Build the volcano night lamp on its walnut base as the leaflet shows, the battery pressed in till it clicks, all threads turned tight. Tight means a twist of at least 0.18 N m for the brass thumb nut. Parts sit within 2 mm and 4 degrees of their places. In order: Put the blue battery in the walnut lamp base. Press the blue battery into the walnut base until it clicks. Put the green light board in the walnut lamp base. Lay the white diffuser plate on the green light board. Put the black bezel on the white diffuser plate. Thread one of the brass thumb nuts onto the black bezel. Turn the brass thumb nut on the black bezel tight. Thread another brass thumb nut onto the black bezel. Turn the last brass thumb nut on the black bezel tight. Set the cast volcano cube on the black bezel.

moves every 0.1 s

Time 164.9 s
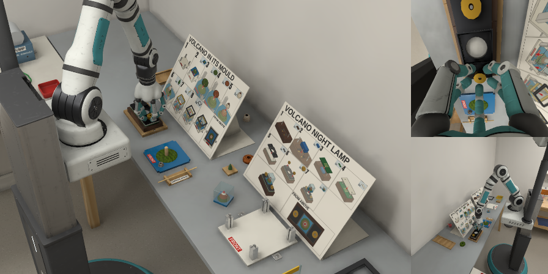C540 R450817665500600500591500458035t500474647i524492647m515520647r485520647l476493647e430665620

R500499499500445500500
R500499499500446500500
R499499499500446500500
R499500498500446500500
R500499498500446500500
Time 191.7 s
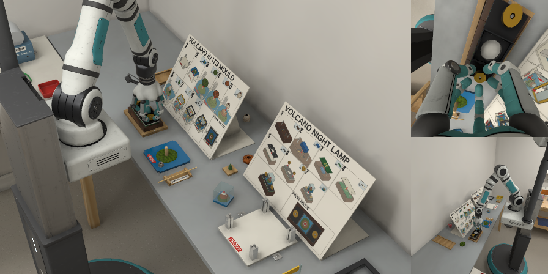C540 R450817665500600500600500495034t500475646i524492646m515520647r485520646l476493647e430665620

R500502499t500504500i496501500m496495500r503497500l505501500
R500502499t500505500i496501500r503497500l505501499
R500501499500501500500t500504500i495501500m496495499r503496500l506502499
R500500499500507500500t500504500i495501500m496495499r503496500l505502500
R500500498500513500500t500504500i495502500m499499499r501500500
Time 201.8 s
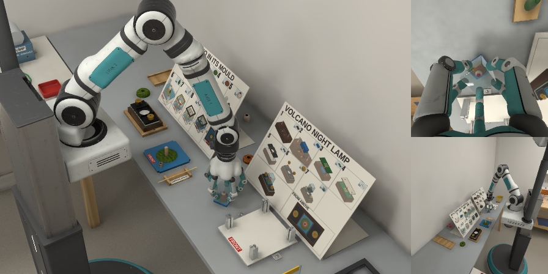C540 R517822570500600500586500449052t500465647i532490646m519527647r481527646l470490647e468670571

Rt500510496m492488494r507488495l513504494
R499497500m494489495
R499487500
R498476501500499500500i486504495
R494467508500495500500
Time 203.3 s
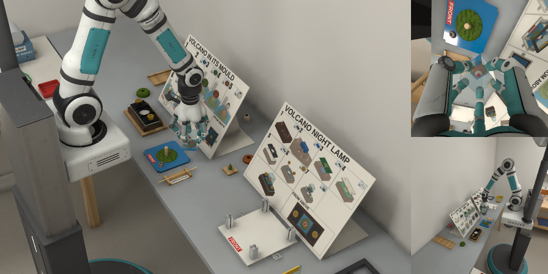C540 R489801614501600500600499492050t500465646i531490646m518526646r482526646l470491646e438654588

R466496552501486500500
R466497552501486500500
R467497552502486501500
R467497552502486501500m496488495r503489496l513503494
R467496553501485501500
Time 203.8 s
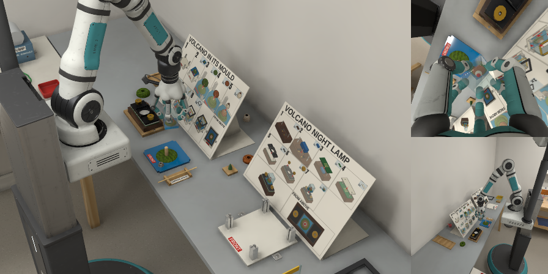C540 R470800645501600501598499520050t500465646i531490646m518526646r482526646l471490646e431655598

R466496553501485500500
R467497551501486500500
R470497546501488501500
R474497540501489501500
R480497532501491501500i485504494m497488496r503490497l513503495
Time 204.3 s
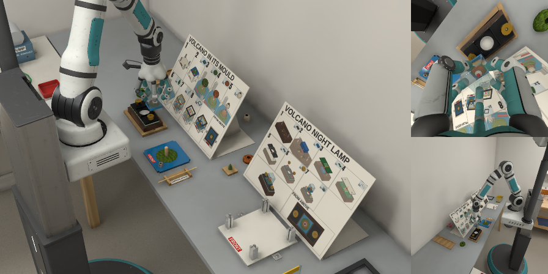C540 R455799669500600501591499541050t500465646i531489646m518526646r481526646l470490646e426658610

R485498523501494501500
R492499512501497500500
R497499503501499500500
hold
hold
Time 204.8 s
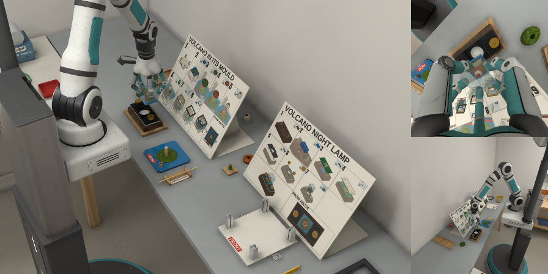C540 R449798678500600501587499548050t500465646i531489646m518525646r481526646l470490646e425659613

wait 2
R500498498m498488496r502490497
hold
R501498498
hold
R500499498
hold
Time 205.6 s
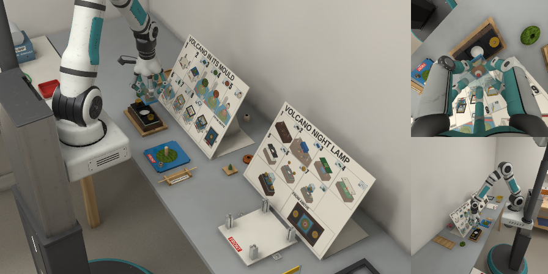C540 R450798677500600502588499548050t500465646i531489646m519525646r481526646l470490646e425659613

R496502498
R491507498
R488514498
R488518498
R491518498
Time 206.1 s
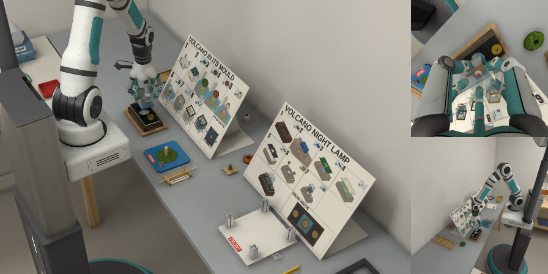C540 R446804677500600502588499548050t500465646i531489646m519525646r481526646l470490646e425661616

R496513499
R499509499
R500505499t500511496m499488496r501490497
R500503498
R500502498
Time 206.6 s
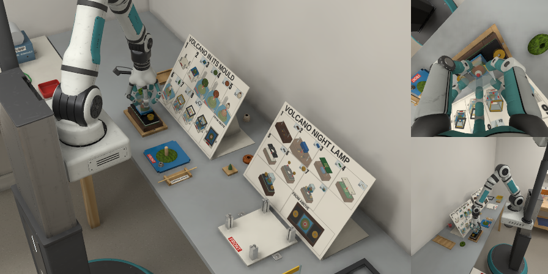C540 R445810677500600502588499548050t500465646i531489646m519525646r481526646l470490646e426664620

R499503499
R499503499
hold
hold
R500499499
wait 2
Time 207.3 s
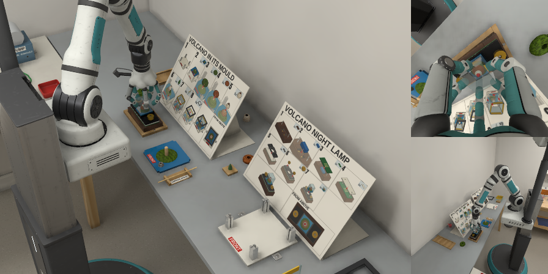C540 R444811677500600502588499548050t500464646i531489646m519525646r481526646l470490646e426665621

Rt500506498i492502497m499494498r500495499l507501498
Rt500499500i499500500m500499500r500499500l501500500
R500498498i501500500m501500500r500501500l499500500
Rm501501500r499501500
R500497498t500500499i501500500
R500496499t500499500m501501500r499501500l499500500
R500493499t500495500i505498500m503504500r497504500l495498500
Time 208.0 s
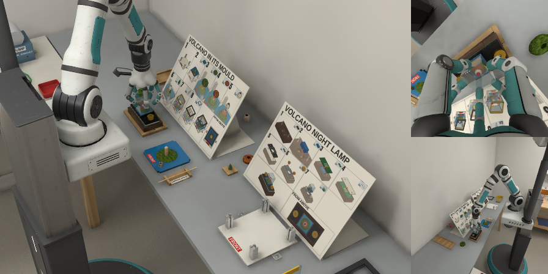C540 R445811677500600502588499548054t500462646i534489647m520527647r480528647l468490647e426664620

R500490499t500491500i508497500m506508500r494508500l490496500
R499484498t500493500i508498500m506508500r494508500l490497500
R499479497t500497500
R498470494
R496462490t500501500
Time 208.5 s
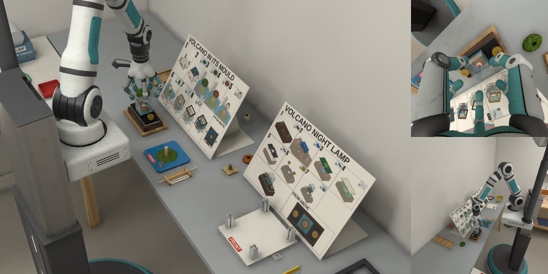C540 R444799676500600502588499548074t500454646i542486647m526536647r474536647l458486647e424659613

R495457487
R495457487
R495464489
R496473491
R498482494
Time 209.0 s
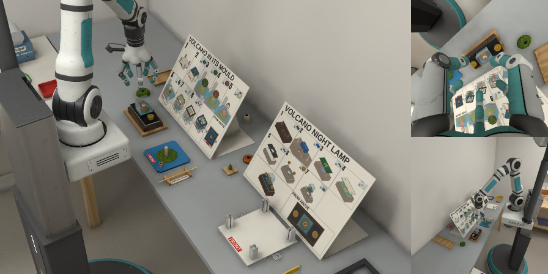C540 R442781670500600502587499548074t500455646i543486647m526536647r474536647l457486647e418652597

R499489496
R500494498
hold
hold
hold
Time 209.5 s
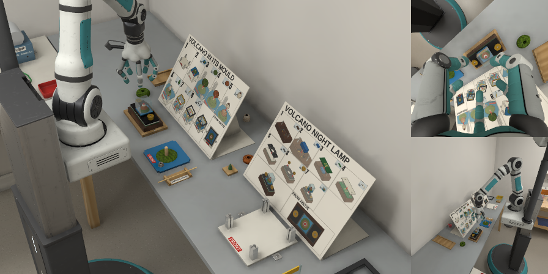C540 R441779670500600502588499548074t500455646i543486647m526536647r474536647l457486647e417651594

hold
hold
hold
hold
hold
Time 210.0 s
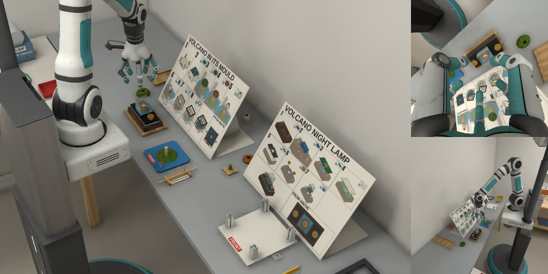C540 R442779670500600502588499548074t500455646i543486647m526536647r474536647l457486647e417651594

done
